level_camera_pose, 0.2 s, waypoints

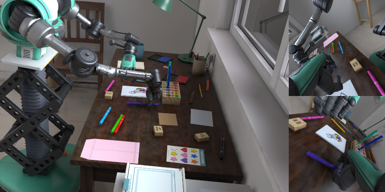R 84 769 1453, 0 100 1, 5 -1 100, 2, tips 18 34 107, 19 56 109, 7 45 63, -10 43 56, -22 42 51. L -56 688 1545, -5 100 -7, 6 7 100, 14, tips 17 -26 106, 17 -67 107, 7 -44 74, -10 -40 66, -22 -39 60. Base. Camera 780, 3 44 90, 100 -8 0
R521692613500600501505499600002t500500500i500500500m500500500r500500500l500500500 L486672636495600493506507600014t500500500i500500500m500500500r500500500l500500500 B500500500

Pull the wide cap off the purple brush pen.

R521694613500600501506499600000t501510495i502490494m500499500 L488679624497600496505504600014t499501500
